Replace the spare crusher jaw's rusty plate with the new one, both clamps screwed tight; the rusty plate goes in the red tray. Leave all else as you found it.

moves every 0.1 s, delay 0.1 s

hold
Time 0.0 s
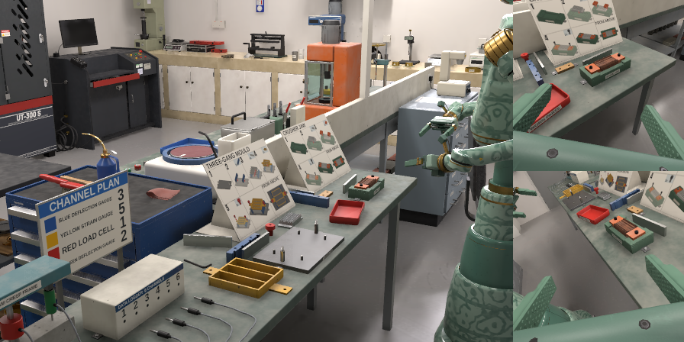C517 R692665915431537437436510576110e788618915 L648665798458535584590527534110e736617736

R500499500 L500499500
hold
Re503505501 Le501504497
Re505508502 Le502507495
Re506510503 Le502508494
Re506510503 Le502508494
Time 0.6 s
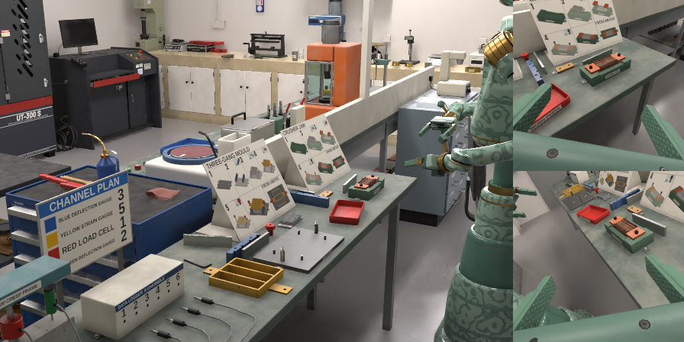C517 R692665915431537437436510576110e790620916 L648665798458535584590527534110e737619734

R500499500e506511503 L500499500e502510493
Re507513504 Le502511493
Re507514504 Le502512492
R500499500e506515504 Le501512492
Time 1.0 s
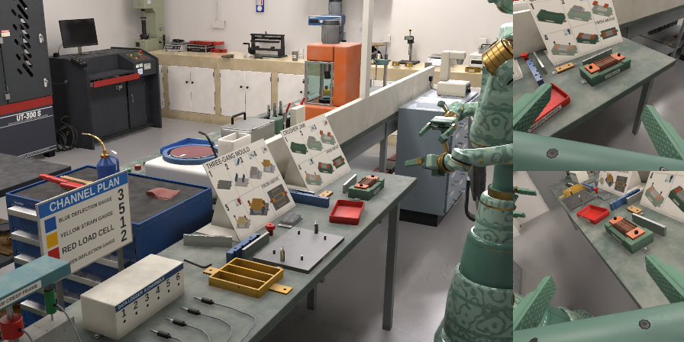C517 R692665915431537437436510576110e792626918 L648665798458535584590527534110e737624731

Re506514505 Le501512492
Re505514505 Le501512492
Re505514505 Le500512493
Re504514504 Le500512493
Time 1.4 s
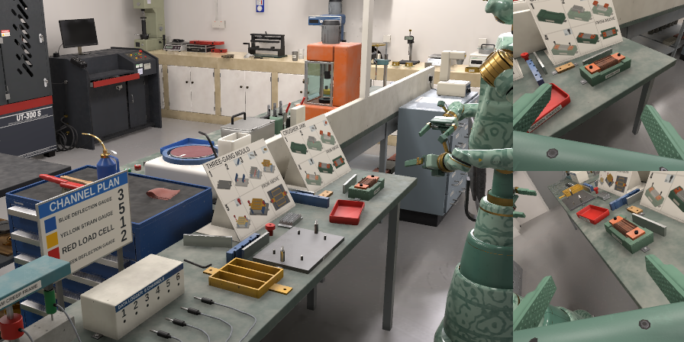C517 R692664915431537437436510576110e795632920 L648664798458535584590527534110e738629728

Re504514504 Le500512493
R500500500e504514505 L500500499e500512493
Re503513504 Le500511494
Re502511503 Le499509496
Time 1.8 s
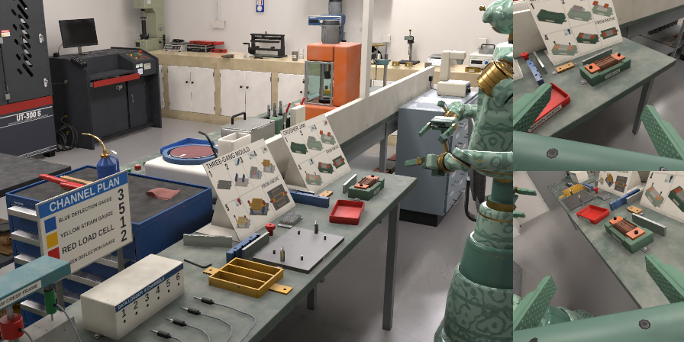C517 R692665915431537437436510576110e797638922 L648665798458535584590527534110e737634725

R500500500e501508503 Le499507497
Re501507502 L500501500e499506498
Le499504498
hold
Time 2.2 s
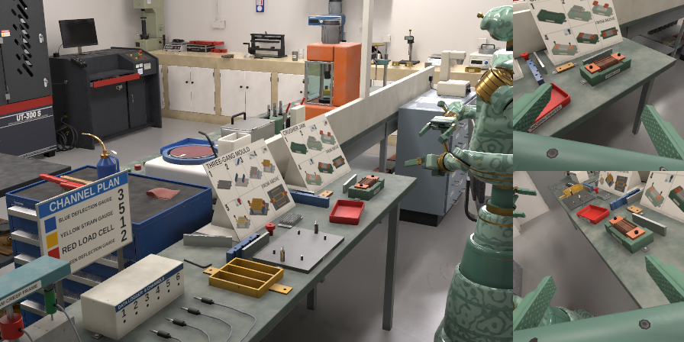C517 R692665915431537437436510576110e797641923 L648665798458535584590527534110e737636723

hold
hold
B502500500
B506501500
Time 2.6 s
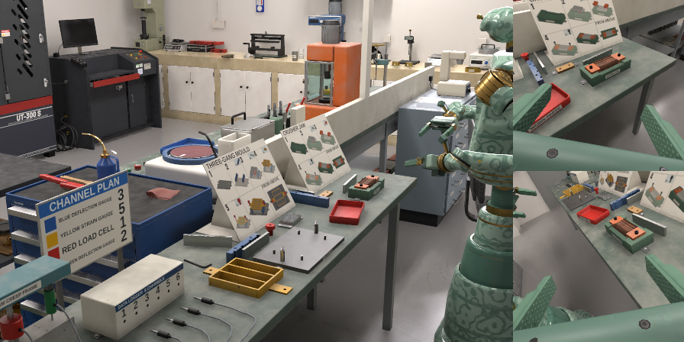C517 R692664915431537437436510576110e797641923 L648664798458535584590528534110e737637723

R499501500 B511503501
B517505501
B523506501
B528506501
